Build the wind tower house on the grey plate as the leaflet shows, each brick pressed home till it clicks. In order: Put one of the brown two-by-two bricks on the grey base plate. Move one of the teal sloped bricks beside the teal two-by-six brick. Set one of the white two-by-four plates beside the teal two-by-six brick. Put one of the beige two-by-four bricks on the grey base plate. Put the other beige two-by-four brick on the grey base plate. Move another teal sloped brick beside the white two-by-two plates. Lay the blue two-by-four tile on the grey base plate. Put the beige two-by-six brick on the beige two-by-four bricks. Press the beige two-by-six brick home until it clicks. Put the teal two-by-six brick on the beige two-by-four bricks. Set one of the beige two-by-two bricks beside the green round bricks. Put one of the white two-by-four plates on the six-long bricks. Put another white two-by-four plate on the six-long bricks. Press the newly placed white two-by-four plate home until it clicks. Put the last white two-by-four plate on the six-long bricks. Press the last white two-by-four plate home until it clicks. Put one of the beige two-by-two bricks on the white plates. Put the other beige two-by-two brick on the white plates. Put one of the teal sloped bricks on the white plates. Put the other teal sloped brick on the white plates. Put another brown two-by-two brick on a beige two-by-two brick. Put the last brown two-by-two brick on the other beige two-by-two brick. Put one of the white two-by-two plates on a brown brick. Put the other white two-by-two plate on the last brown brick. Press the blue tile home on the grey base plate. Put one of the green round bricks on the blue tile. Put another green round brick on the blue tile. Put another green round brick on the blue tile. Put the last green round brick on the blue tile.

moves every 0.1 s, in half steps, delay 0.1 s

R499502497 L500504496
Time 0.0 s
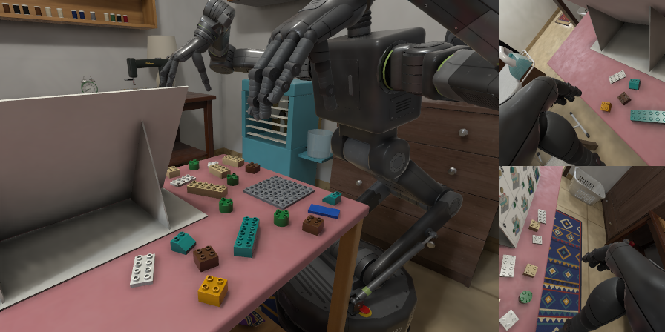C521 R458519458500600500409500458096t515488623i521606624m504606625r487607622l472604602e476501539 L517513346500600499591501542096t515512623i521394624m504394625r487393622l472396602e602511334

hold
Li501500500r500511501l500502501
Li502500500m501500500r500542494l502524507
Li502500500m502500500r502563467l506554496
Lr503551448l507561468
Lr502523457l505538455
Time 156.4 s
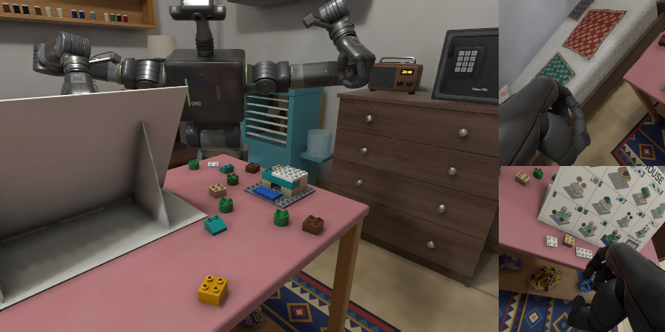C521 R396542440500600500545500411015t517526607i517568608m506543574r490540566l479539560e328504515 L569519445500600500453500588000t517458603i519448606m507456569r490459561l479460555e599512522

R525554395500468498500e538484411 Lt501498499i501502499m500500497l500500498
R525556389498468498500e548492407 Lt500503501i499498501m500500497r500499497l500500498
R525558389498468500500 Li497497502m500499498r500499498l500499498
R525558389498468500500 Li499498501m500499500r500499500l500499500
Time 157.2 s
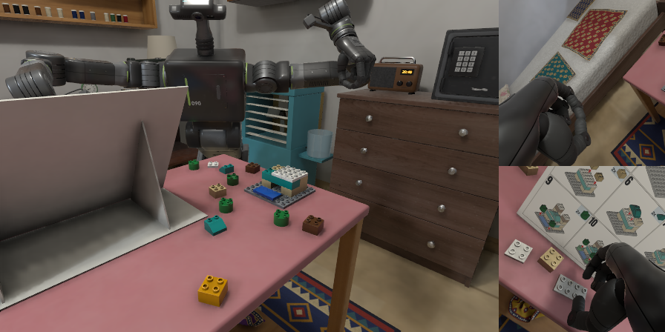C521 R406566396500600501579501439015t517526607i517568608m506543574r490540566l479539560e348509478 L569519445500600500453500588000t518458604i521448606m507456567r490459559l478459554e599512522

R502528490498496500500 Lt502491495i501508495l500499498
R500512498 Lt502496498i501504498m500500497r500499497l500499498
Lt501501500i501500500m500500497r500499498l500499498
Lt501503501i500497501m500499498
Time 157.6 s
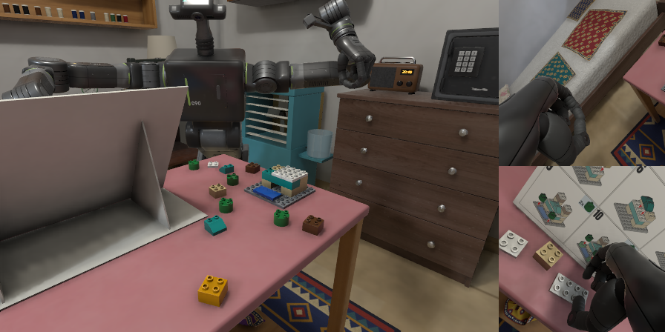C521 R407571393500600501581501442015t517526607i517568608m506543574r490540566l479539560e352513474 L569519445500600500453500588000t517458604i520448606m507456563r490458556l478458551e599512522

Lm500500501r499500501l501501501
R498508502e500496500 Lm500500504r500501503l501502503
R498522502498500498500e500502498 Lt501494496i501507496m500501505r500501504l501502503
R498532502 Lt502486491i503514491m500500503r500501502
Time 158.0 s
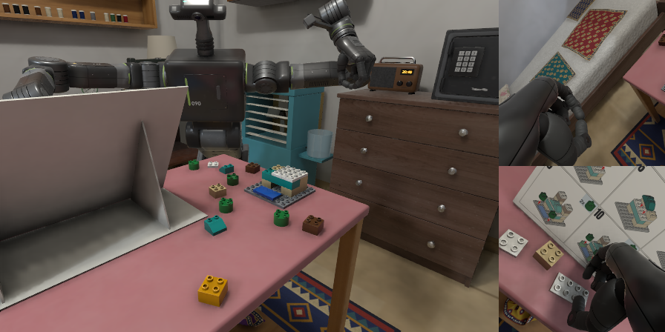C521 R407572393500600500581501442015t517526607i517568608m506543574r490540566l479539560e352513474 L569519445500600500453500588000t517460605i519445607m507456564r490458558l479459552e599512522

R498530502 Lt503483489i504515489m500499500r500500499l500500499
R498522502 Lt502488494i503510494m500500497r500499497l500499498
Lt501493497i502506497m500500497
Lt501498499i501502499m500500497r500499498l500499498
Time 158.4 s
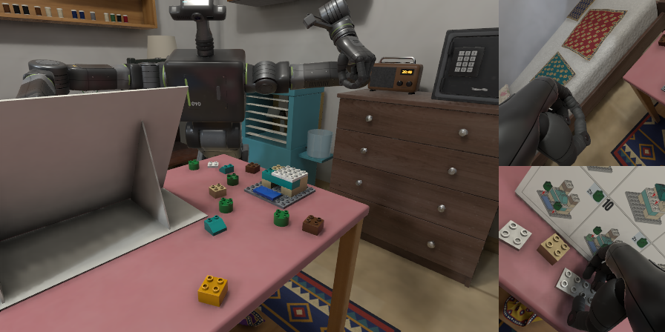C521 R407577393500600500581499442015t517526607i517568608m506543574r490540566l479539560e352515474 L569519445500600500453500588000t517458604i519448606m507456564r490458557l478459552e599512522

Lt500503501i500498501m500500497r499499498l500499498
Rt500505500i500495500 Lm500499500r499499499l500499500
Lm500500503r500501502l501501502
Ri501495500 Lt500498499i500503499m500500505r500501504l501502503
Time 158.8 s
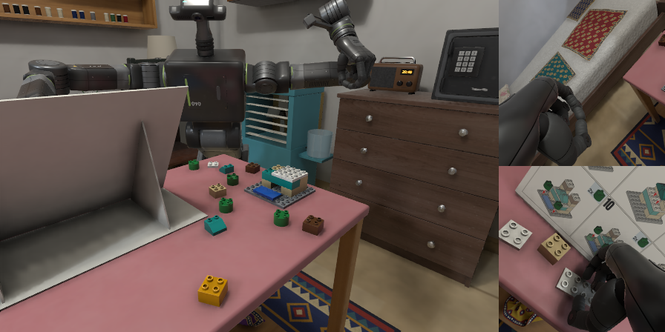C521 R407577393500600500581499442011t517528607i517565608m506543574r490540566l479539560e352515474 L569519445500600500453500588000t517460605i520446607m507455562r490457555l478458550e599512522

Rt500500499i500499499 Lt502490494i502510494r500501503l501501503
Rt501503498i501495498m500500498r500500498l500500498 Lt503483489i503515489m500500501r500500501l500500501
Rt501507496i501492496m500500497r500500497l501500497 Lt503485491i504513491m500500497r500499498l500499498
Rt501508497m500500497r500500497 Lt501491495i502508495
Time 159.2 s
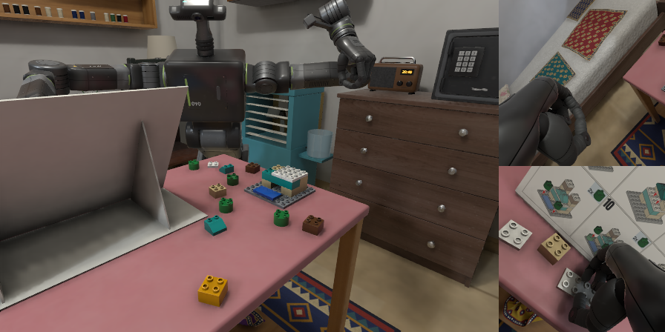C521 R407577393500600500581500442008t517530606i518562607m506543573r490540565l478539559e352515474 L569519445500600500453500588000t518458604i519448606m507456566r490458559l478459553e599512522

Rt501509496i502491496m500500497r500500497l501501497 Lt501496497i502504497r500499498
Rt501509496m500500497r500500497 Lt500501500i500499500m500500497r500499498l500499498
Rm500500497r500500497l500500498 Lt500503501i500497501m500499498r500499498
Rt500508497i501492497m500500497r500500497l500500498 Lm500500501r500501500l500500501
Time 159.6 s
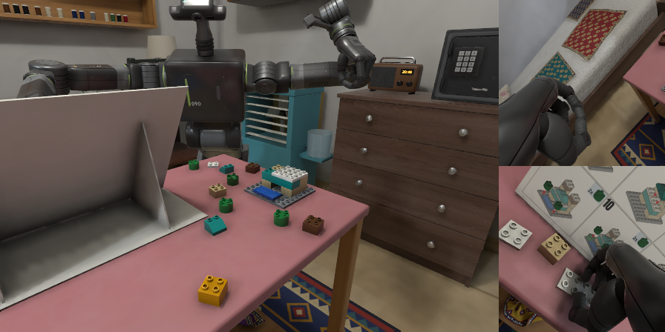C521 R407577393500600500581499442007t518531606i518562608m506543569r490540561l479540555e352515474 L569519445500600500453500588000t518459604i520447606m507455562r490457556l478458550e599512522

R500498502t500504498i500495498m500500497l500500498 Lm500500504r500501503l501501503
R500478500m500500497r500501497l500501498 Lt501493496i501507496m500501505r500502504l501502504
R502450500t500504498m500500497l500501498 Lt502486491i503513491r500501502l501501502
R508414504m500501498e502454504 Lt502483489i503515489m499500500r500500499l500500499
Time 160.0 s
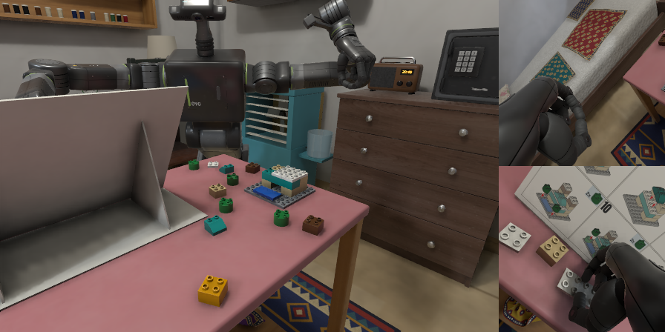C521 R407575393500600500581500442007t518531606i518562608m506544566r490540558l479540553e352515474 L569519445500600500453500588000t518460604i520447606m507456565r490458558l478459553e599512522

R520388508e508440502 Lt502489493i503510493m500500497r500499497
R540378511500502500500m500501499r500501499l500501499e516434500 Lt501493497i502506497l500499498
R558386517t500505498e524440493 Lt501498499i501502499m500500497r500499498l500499498
R577398520500504500500i501494498r499502499e532442489 Lt500503501i500498501m500500497r499499498l500499498
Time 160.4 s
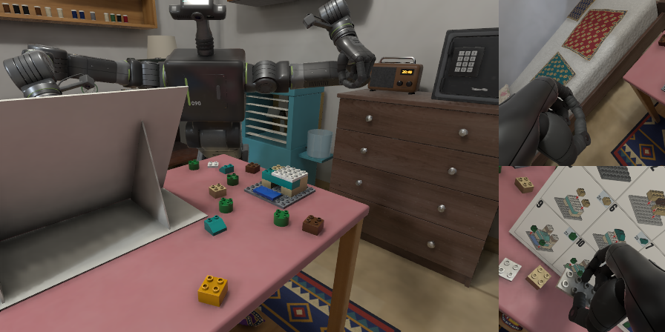C521 R411555394501600500581499441008t518531606i518562608m506545564r490541557l478541551e353504474 L569519445500600500453500588000t518458604i520448606m507456564r490458557l478459552e599512522

R593412524500504500500e542438487 Lm500499500r499499500l500499500
R607426527500504500500t500506497i501493497 Lm500500503r500501502l501501502
R615438531500506500500 Lt500497499i500503499m500500505r500501504l501502503
R619448531500506500500t500507497 Lt502489494i502510494r500501503l501501503
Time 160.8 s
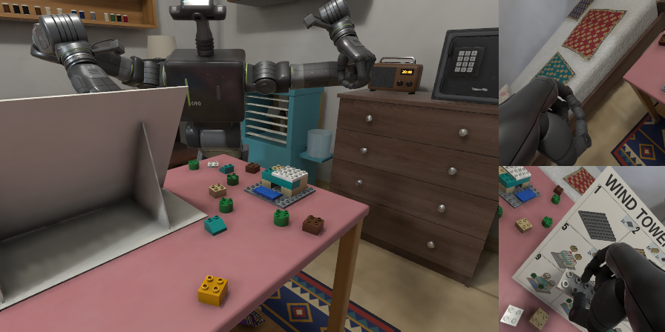C521 R433534399500600500579500439008t517531607i518562608m506545563r490543556l478542551e360492472 L569519445500600500453500588000t518460604i520446607m507456564r490458557l478459552e599512522

R621452531500506500500e572448484 Lt503483489i503515489m500500501r500500501l500500501
R621452531i501492496e582446486 Lt503485491i504513491m500500497r500499497l500499498
R619452531498506498500e586450488 Lt501491495i502508495r500499497
R619454531500506498500e592454492 Lt501496498i502504498m500500497
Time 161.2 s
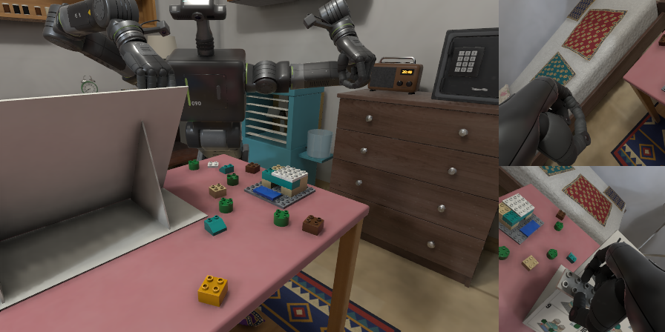C521 R454525404500600500577500436008t517531607i518562608m506545563r490543556l478542551e375482469 L569519445500600500453500588000t518458604i519448606m507456566r490458558l478459553e599512522

R619452531500506498500i502492496 Lt500501500i501500500m500500497r500499498l500499498
R621452531500504500500t501508497 Lt500503501i500498501m500499498
R621452531498504500500 Li499498501m500500501r500500501l501500501
R621458531498506500500t500508496e616474509 Lm500500504r500501503l501501503
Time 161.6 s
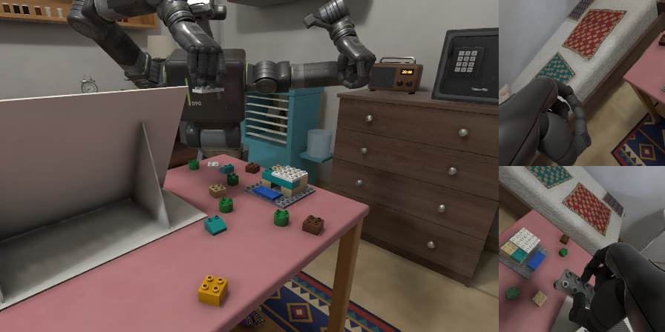C521 R482514411500600500574500433008t518531607i518562608m506545563r490543556l478542551e394474467 L569519445500600500453500588000t518460604i520446607m507455561r490456555l478458550e598512522

R621468533498506498500t500507497i501493496e616494503 Lt501493496i501506496m500501505r500502504l501502504
R613492531500506498500t500506497i500494497e602524493 Lt502486491i502513491r500501502l500501502
R599520526t500505497e590544486 Lt503483489i503515489m499500500r500500499l500500499
R570544518500504500500t500506497i501493497e564542488 Lt502489493i502511493m500500497r500499497
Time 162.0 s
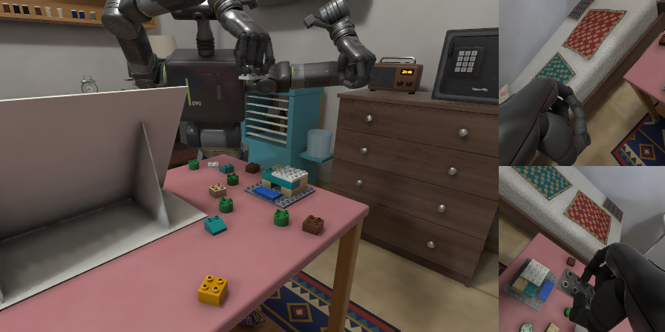C521 R507510417500600500571500430008t517531607i518562608m506545563r490543556l478542551e416473467 L569519445500600500453500588000t518458603i520448606m507456566r490458559l478460553e598512522

R546558515t501507497 Lt502493496i502506496l500499498
R526566511i502492496e520536486 Lt501498499i501502499m500500497r500499498l500499498
R516574508498500498500t501508497e510538482 Lt500503501i499498501m500499497r500499498l500499498
R508578504e502542480 Li497497502m500499500r499500500l501500500e500498500
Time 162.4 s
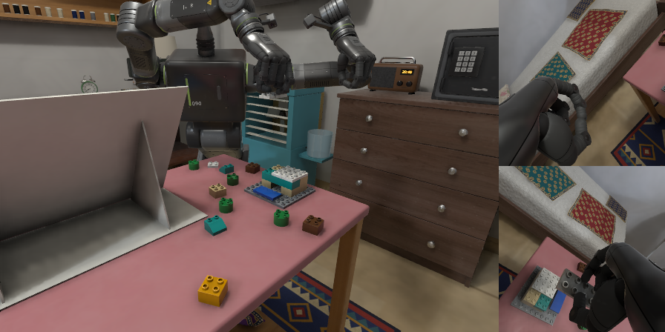C521 R516522419500600500571500429008t517531607i518562608m506545563r490543556l478542551e425481465 L569519445500600500453500588000t518458604i522448606m506456563r490457556l478458551e598512522

R502576504t501508496e497548478 Lm500500503r500501502l501501502
R498578504t501507497i501493496e497556476 Lt500497499i500503499m500501505r500501504l501501503
R498578502t500505497i500494497e499558478 Lt502489494i502510493r500501503l500501503
R498578502e498550484 Lt502483489i503516488m500500501r500500501l500500501
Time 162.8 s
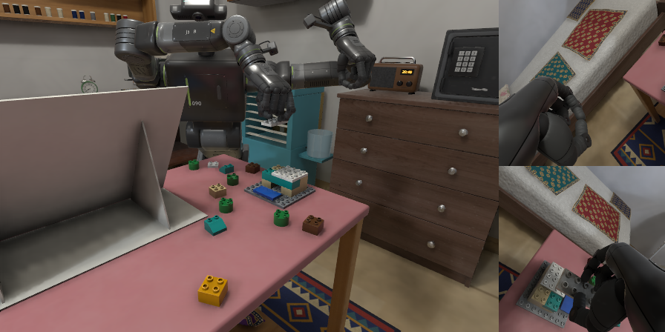C521 R517535419500600500570500429008t517531607i518562608m506545563r490543556l478542551e423491460 L569519445500600500453500588000t518460604i520446607m506456565r490458558l479459552e598512522

R498578502e502556484 Lt502486491i503513491m500499498r500499498l500499498
R498576502e502558486 Lt501491495i502509495m500500497
R498576502e502556490 Lt501496498i502504498m500500497r500499498
R498570502e500548494 Lt500501500i501500500m500500497r500499498l500499498
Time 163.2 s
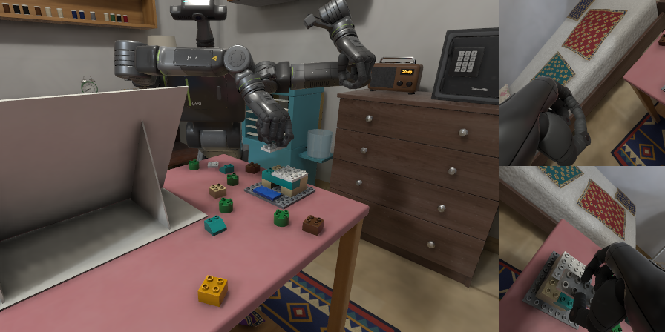C521 R517553419500600500570499429008t517531607i518562608m506545563r490543556l478542551e422503456 L569519445499600500453500588000t518458604i519448606m507456564r490457557l478458551e598512522

R498560504e506550494 Lt500503501i500498501m500499498r499499498
R498538502e504536496 Lm500499501r500501500l501500501
Lm500500504r500502503l501501503
R498500502 Lt501493496i501506496m500501505r500502504l501502504
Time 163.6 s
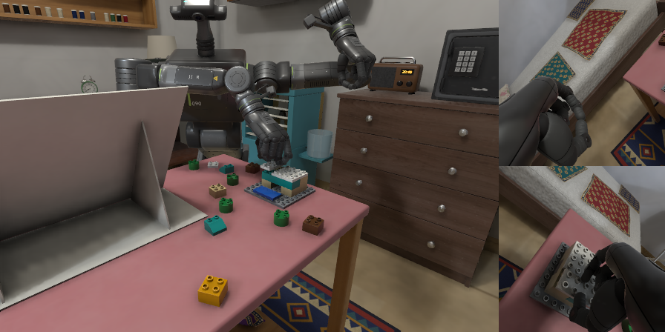C521 R517563419500600500570499429008t517531607i518562608m506545563r490543556l478542551e422513455 L569520445499600500453500588000t518461605i520446607m507455563r490457556l478458551e598512522

Lt502486491i502513491m500501503r500501502l500501502
Lt503483489i503515489m500500499r500499499l500500499
Lt502488493i502510493m500500497r500499497
Lt501493496i501506496l500499498
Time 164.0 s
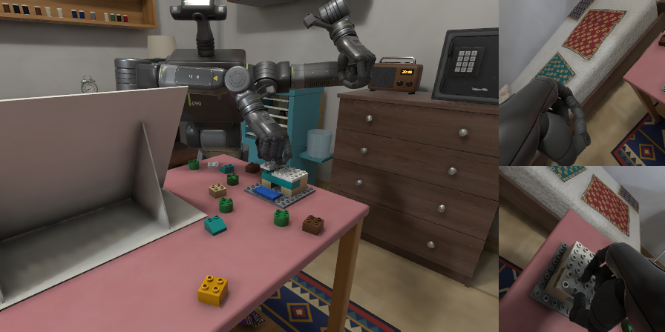C521 R517563419500600499570499429008t517531607i518562608m506545563r490543556l478542551e422513455 L569519445500600500453500588000t517458604i519448606m507456565r490458558l478459553e598512522

R496500500 Lt501498499i501502499m500500497r500499498l500499498
Lt500503501i500498501r500499498l500499498
Lm500499500r500499500l501500500
Li500498501m500500503r500501502l501501502
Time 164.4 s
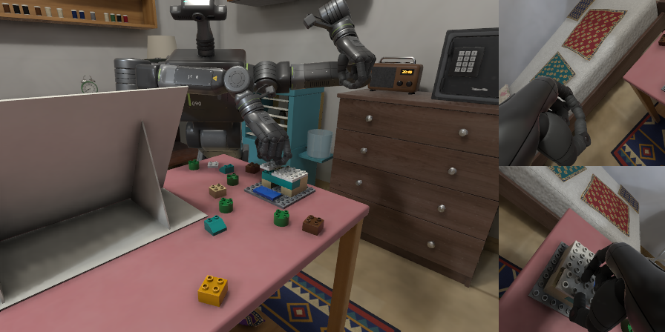C521 R517563419501600499570499429008t517531607i518562608m506545563r490543556l478542551e422513455 L569519445500600500453500588000t517459604i520447607m507456562r490457555l478458550e598512522

Lt501497499i501502499m500500504r500501504l501501503
Lt502489494i502510494m500501504r500501503l500501503
R502502502 Lt503483489i503516489m500500501r500500501l500500501
R506506502500498500500 Lt502486491i503513491m500499497r499499497l500499498
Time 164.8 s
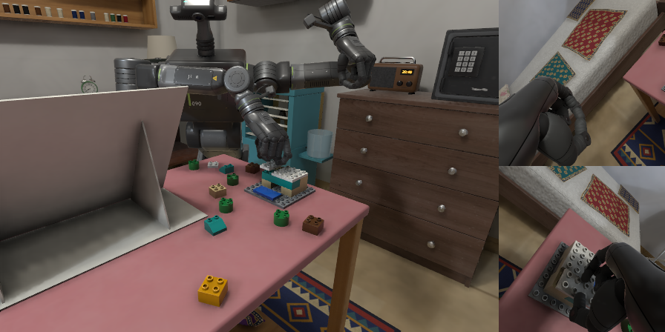C521 R517563419501600499570499429008t517531607i518562608m506545563r490543556l478542551e422513455 L569519445500600500453500588000t518458604i519448606m507456566r490458559l478459553e598512522

R506508502 Lt501491495i502509495m500500497r499499497
R502510502 Lt501496498i501504498m500500497
R500510502 Lt500501500i501500500m500499497r500499498l500499498
R500508500 Lt500503501i500498501m500499498
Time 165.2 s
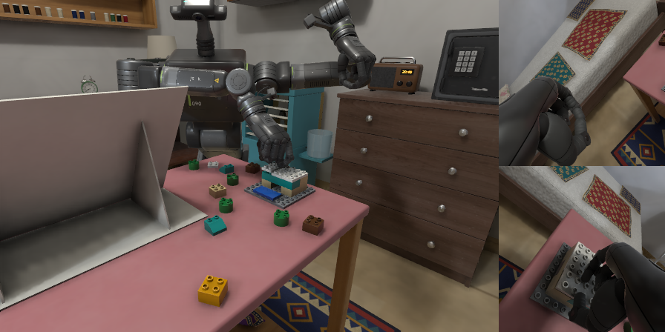C521 R518564419500600500571499430008t517531607i518562608m506545563r490543556l478542551e423514455 L569519445500600500453500588000t518458604i519448606m507456563r490457556l478458551e598512522

R500508500t501505498i501494497 Li500498501m500500502r500500501l501501501
Rt501506497i501493496 Lm500501504r500501503l501502503
Rt501507497i502492496 Lt501493496i501506496m500501505r500502504l501502504
Rt501508497i502491496 Lt502486491i502513491r500501502l500501502
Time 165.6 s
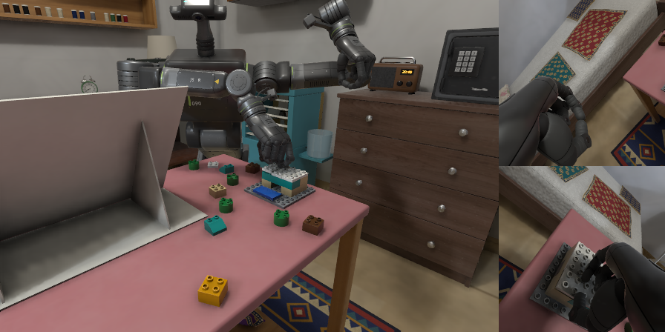C521 R518565419501600499571499430008t517531607i518562608m506545563r490543556l478542551e423514455 L569519445500600500453500588000t517461605i520446607m507456565r490457558l478459552e598512522

Rt501509496i502490495 Lt503483489i503515489m500500499r500500499l500499500
Rt501510496 Lt502489493i502511493m500500497r500499497l500499498
R500500502 Lt501493496i501506496
R500498502t501508497i502492496 Lt501498499i501502499m500500497r500499498l500499498
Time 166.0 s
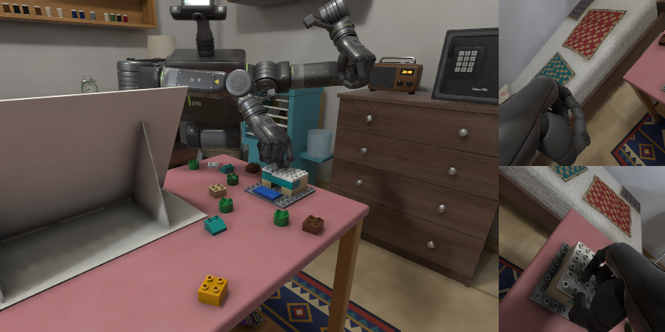C521 R518565419501600500571499430008t517531607i518562608m506545563r490543556l478542551e423514455 L569519445500600500453500588000t517458604i519448606m507456564r490458557l478459552e598512522

R500496502t500503499i500497499 Lt500503501i500498501r500499498l500499498
R498496502t500499500i500501500 Li500497501m500499500r500500499l500500499
Rt500498500 Li500498501m500500503r500501502l501501502
Rt500497500i500503499 Lt501497499i501503499m500500504r500501504l501502503
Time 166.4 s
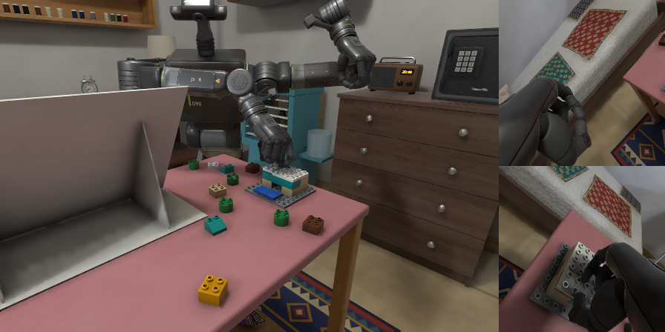C521 R519564419500600500571500430009t517530607i518562608m506545563r490543556l478542551e424514455 L569519445499600500453500588000t517460604i519446607m507455563r490457555l478458550e598512522

Rt500496500i500504500m500500501r500500501l500500501 Lt502489494i502510494m500501504l501501503
Rt500498500i499504500m500499505r500500503l500498504 Lt503483490i503516489m500500501r500500501l500500501
Rm500498507r500499503l500499503 Lt502486491i503513491m500499497r500499498l500499498
R498500502m500499507r500498506l501498505 Lt501491495i502509495m500500497
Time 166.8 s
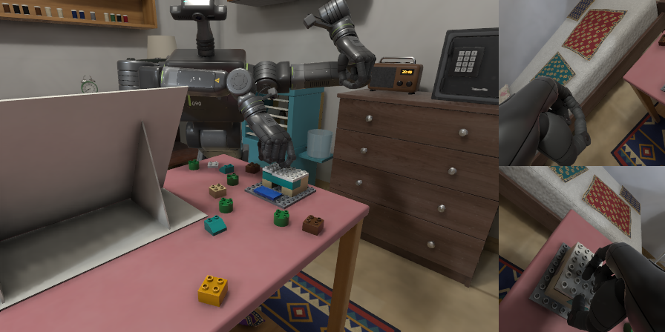C521 R519564419500600500571499430014t517527607i518567608m506544566r490542558l478541553e423514455 L569519445500600500453500588000t518458604i519448606m507456566r490458559l478459553e598512522

R498486502m500500506r500499504l500500503 Lt501496497i501504497m500500497r500499498
R498474502r500500504l500501503 Lt500501500i501500500m500499497r499499498l500499498
R498478502r500500502l501500502 Lt500503501i500498501m500499498
Rm500500501r500500502l501500501 Li500498501m500500502r500501501l501500501
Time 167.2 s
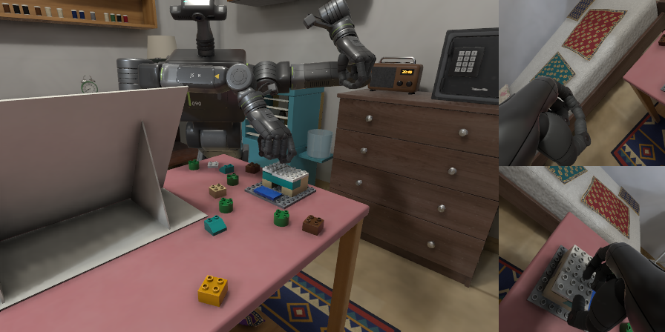C521 R519561419501600499571499430014t517527607i517567608m506543573r490541563l478541557e423513455 L569519445500600500453500588000t517459604i520447606m507455562r490457556l478458550e598512522

Rr500500502 Lm500501504r500502503l501501503
Rl500499501 Lt501493496i501506496m500501505r500502504l501502504
Rr500499501 Lt502486491i502513491r500501502l500501502
Lt503483489i503515489m499500500r500499499l500500499
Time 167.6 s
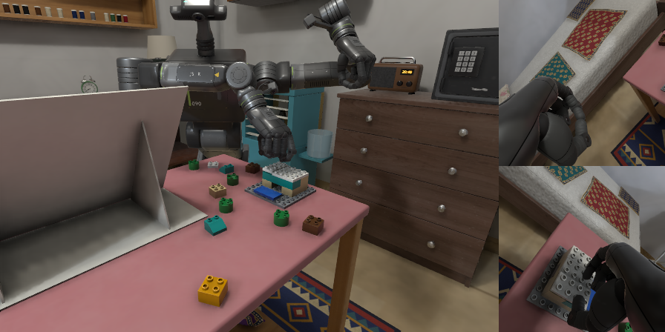C521 R518560419500600500571499430014t517527607i517567608m506543574r490541565l478540559e423512455 L569519445500600500453500588000t518458604i520448606m507456566r490459559l478460553e598512522

R500500500500500502500l501500501 Lt502489493i502510493m500500497r500499497
R500504500t500505500i500495500 Lt501493496i501506496l500499498
R500510500 Lt501498499i501502499m500500497r500499498l500499498
R498514502i500495500 Lt500503501i500498501m500499497r500499498l500499498
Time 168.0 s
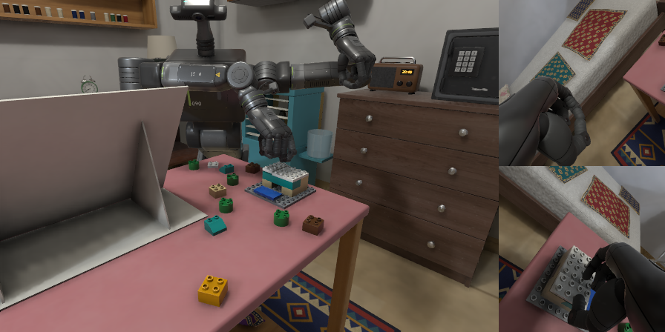C521 R519561418499600500571500430010t517529607i517565608m506543574r490540566l479539560e424512456 L569519445500600500453500588000t517458604i520448606m507456564r490458557l478459551e598512522

R498508502i501495500 Lm500499499r500499499l501500500
R498508504t500501500i501495500 Li500498501m500500503r500501502l501501502
R496516504t500502500i501495500 Lt501497499i501502499m500501505r500501504l501501503
R494524504t500503500i500495500 Lt502489494i502510494r500501503l501501503
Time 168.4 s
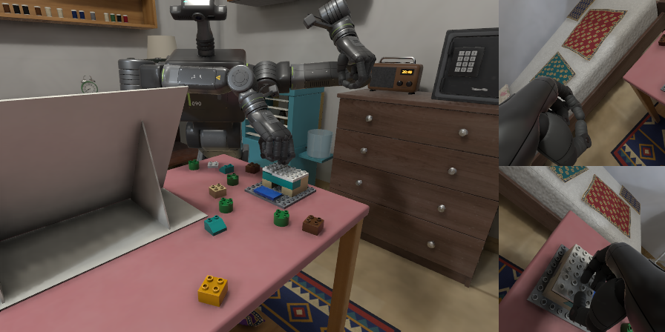C521 R519563419500600500571500430004t517532607i518559608m506543574r490540566l479539560e424513456 L569519445500600500453500588000t517461604i520446607m507455564r490458557l478459552e598512522

R494526502t500503500i500495500 Lt503483490i503516489m500500501r500500501l500500501
R496530504t500503500i500496501 Lt502486492i503513492m500499497r500499497l500499498
R496538504i500496501 Lt501491495i502509495m500500497r500499497
R496542504t500502501 Lt501496497i501504497m500500497
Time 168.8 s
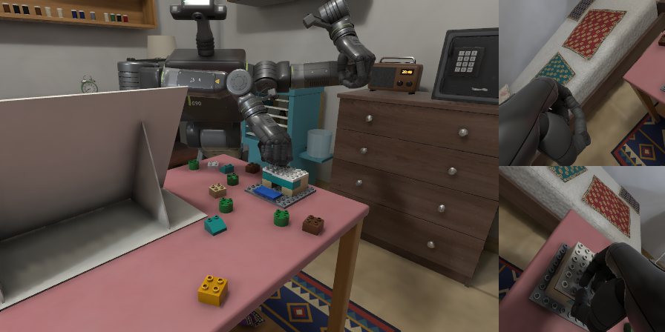C521 R519564419501600499571499430000t517536606i519554607m506543574r490540566l479539560e424515455 L569519445500600500453500588000t518458604i519448606m507456565r490458558l478459553e598512522

Rt501502501 Lt500501500i501500500m500499497r500499498l500499498
Rt501502502 Lt500503501i500498501m500499498
Lt500503501i500498501m500500502r500500501l500500501
Rt501502502 Lm500501504r500502503l501501503
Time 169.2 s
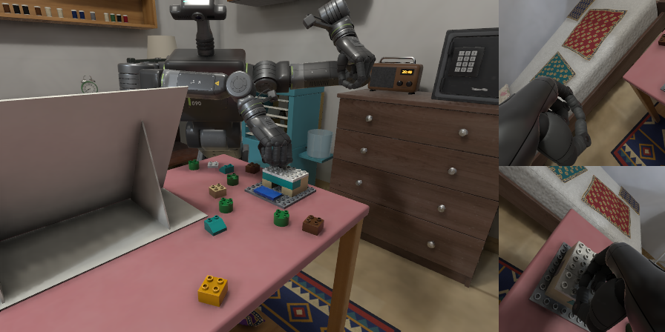C521 R519565419501600499571498429000t517539604i520551605m506543574r490540566l479539560e424516455 L569519445500600500453500588000t517460605i520446607m507455561r490456555l478458550e598512522

Lt501493496i501506496m500501505r500502504l501502504
Lt502486491i503513491r500501502l501501502
R496532504t500502502i499503503 Lt503483489i503515489m500500499r500500499l501500500
R496520504 Lt502489493i502510493m500500497r500499497l500499498
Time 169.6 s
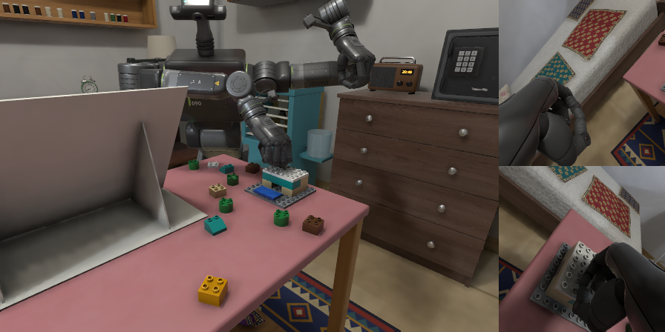C521 R519565419501600499571498429000t517539605i520551605m506543574r490540566l479539560e424516455 L569519445500600500453500588000t517458603i519448606m507456566r490458559l479460553e598512522

R496502502 Lt502493496i502506496
R498484502t500502502i499503503 Lt501498499i501502499m500500497r499499498l500499498
R500466500t501499501 Lt500503501i499498501m500499497r499499498l500499498
R500454502t502507496i502493497m500500499r500500499l500500499 Lm500499500r500499499l500500499
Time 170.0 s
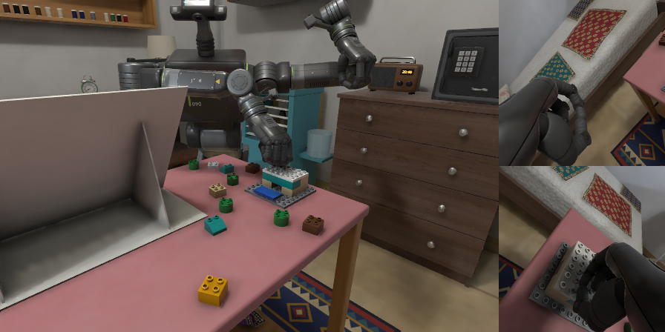C521 R519564418500600500571500429000t517541607i519554608m506543574r490540566l479539560e424515455 L569520445499600500453499588000t518458604i521448606m507456562r490457556l478458551e598512522

R500456502t503514490i503486491m500500497r500500497l500500497 Li499498501m500500503r500501502l501501502
R498474502t503518487i503482488 Lt500497499i500502499m500501505r500501504l501502503
R498492502t503518487m500500497r500500497l501500497 Lt501489494i501510494l501501503
Rm500500497r500500497l501501498 Lt502483489i503516489m500500501r500500501l500500501
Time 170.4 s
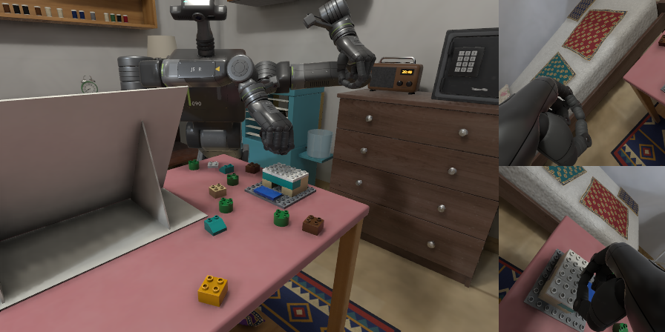C521 R519556419499600500571500430000t517542606i520552607m506543571r490540563l479539557e424511456 L569519445500600500453500588000t518459604i520447606m507456565r490458558l479460553e598512522

Ri503484488m500500497l501501498 Lt502486491i502513491m500499498r500499498l500499498
Rt503515490i503487491m500500497r500500497l500500498 Lt501491495i500508495m500500497
R492490504500502500500t502510494i502492495m500500497l500500498 Lt502496498i501504498m500500497r500499498
R482472508500506500500t501505497i501496498m500500497r500501497l500500498 Lt501501500i500499500m500500497r500499498l500499498
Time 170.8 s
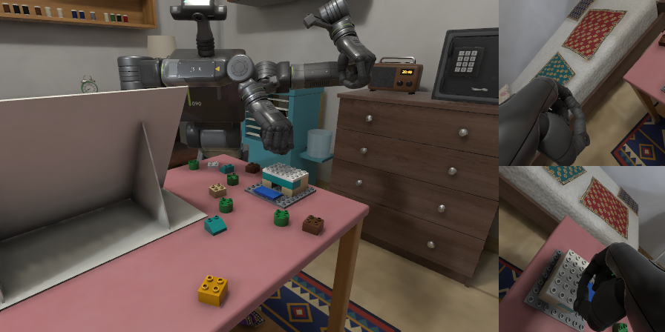C521 R519556419499600500571500429000t517542606i519552607m506544567r490540560l479540554e424511456 L569519445500600500453500588000t517458604i519448606m507456564r490457557l478459551e598512522

R457458521500514500500t501500499i501501500m500500497r500501497l500501498 Lt501503501i500497501m500499498r500499498
R419460536500526500500t501499499l500501498 Lt500503501m500500501r500501500l500500501
R389464549500534500500m500501500r500502500l500501500e404452498 Lm500500504r500502503l501501503
R377468553502538500500m500501502r500501502l500500501e400454504 Lt501493497i501507497m500501505r500502504l501502504
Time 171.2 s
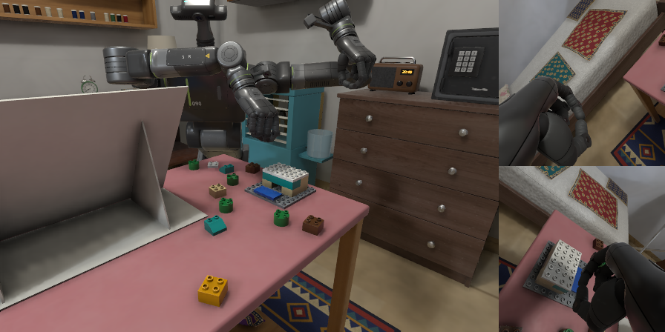C521 R510549422499600499564500423000t518541606i520553607m506544564r490541557l478541552e416506455 L569519445499600500453500588000t518460604i520446607m507455562r490457555l478458550e598512522

R375468555502540500500t500504498i500497498m500500503r500500503l501499502e406458510 Lt502486492i502513492l501501502
R375470555502540500500t502512493i502490493l501499502e410462516 Lt503483489i503515489m500500499r500499499l500500499
R377470553502540502500t503518488i503484489m500500499r500501500l501500500e415460522 Lt502489493i502510493m500500497r500499497
R377468555502540502500t502513491i503489492m500500497r500501497l500501498 Lt502493496i502506496l500499498
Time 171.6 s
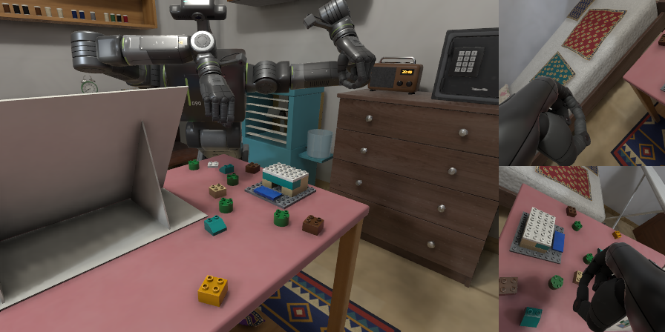C521 R483542434501600499538499407000t517542605i519552606m507544567r490541560l479540554e395498457 L569519445499600500453500588000t517458604i519448606m507456565r490458558l478459553e598512522

R375470555502540502500t502508495i502493496 Lt501498499i501502499m500500497r500499498l500499498
R375470555502540502500t501504497i501497498m500500497l500501498 Lt500503501i499497501r500499498l500499498
R375470555502540502500t500499500i499502501m500500497r499501498l500501498e421468544 Lm500499500r499499499l500499500
R375470555502540502500t499498500m500501499l500501499e421470552 Li499498501m500500503r500501502l501501502
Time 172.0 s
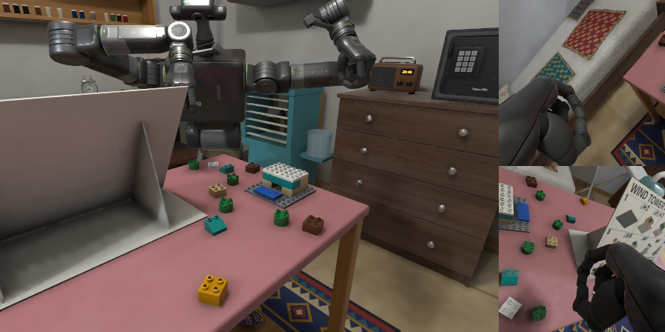C521 R458535445501600500510500401000t518542605i522552606m507544563r490542557l478542551e378492463 L569519445499600500453500588000t518459604i520446607m507456562r490457555l478458550e599512522

R377468555502540502500m500500502r500500501l500499501e419464562 Lt500498499i500503499m500500504r500501504l501501503
R377468555502540502500t501503498i501497498m500500504r500499503l501499503e418458576 Lt502489494i502510494m500501504r500501503l501501503
R375470555502540502500t502511494i502490494m500500504r500499503l501499503e416452596 Lt502483489i503516489m500500501r500500501l500500501
R373468555502540502500t503517489i503485489m500500501r500500501l500500501e417464604 Lt502486491i503513491m500499497r500499498l500499498
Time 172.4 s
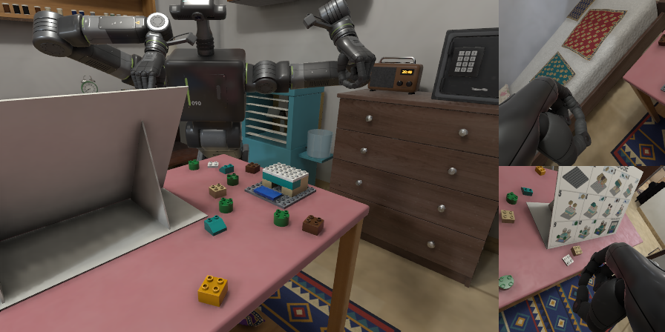C521 R433528456501600499483500402000t517541604i520553606m507544565r490542558l479541553e360486475 L569519445499600500453500588000t518458604i519448606m507456566r490458559l479459553e599512522

R375468555502540502500t502513492i503488492m500500497r500501497l500501498e420488600 Lt501491495i502508495m500500497
R379470555502540500500t502508495i502493496m500500497r500501497e424510594 Lt501496498i502504498m500500497r500499498
R395476547502534500500t501503498i501498499m500500497 Lt500501500i501500500m500499497r499499498l500499498
R417480536502528502500t500498500i500502501m500501497r500501498l500501498 Lt500503501i500498501m500499498r499499498
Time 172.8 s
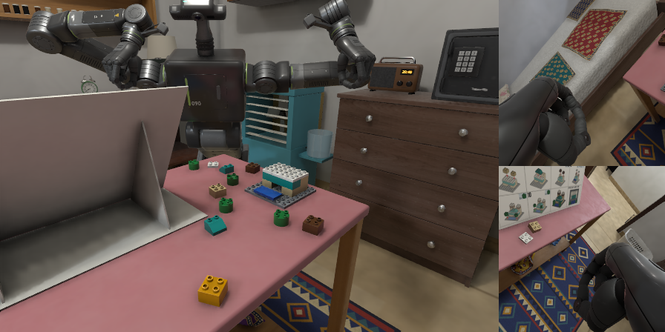C521 R409522466501600499456500410000t517542604i519552606m507544563r490543556l478542551e343483496 L569519445499600500453500588000t518458604i520448606m507456563r490457557l478458551e599512522

R447488525502518502500t500498500m500501500r500501500l500500499 Lm500500502r500501500l501501501
R474494513i500502501m500500503r500499502l501499502 Lm500501504r500502503l501502503
R492500504t501503499i501498499m500499505r500499504l501498504 Lt501493497i501506497m500501505r500502504l501502504
Rt502511494i502490494r500499503 Lt502486492i503513492l500500502
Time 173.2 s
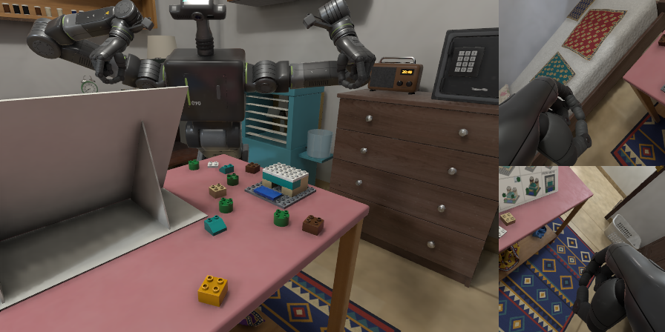C521 R400519470501600500447500415000t517540605i520554607m507545563r490543556l478542551e336487505 L569519445500600500453500588000t518461605i520446607m507455564r490458557l478459551e599512522

Rt500497502i499502502m500499510r500498508l500498507 Lt502483489i503515489m500500499r500499499l500499500
Rt500497501i500502501 Lt502489493i502509493m500499497r500500498l500500498
Rt502505497i502495497m500500504r500499503l500500503 Lt502493498i501506501m500501501r500500498l500500499
Rt502514491i503488491m500500497r500500497l501501498 Lt501507513i499489515m499502521r500501500
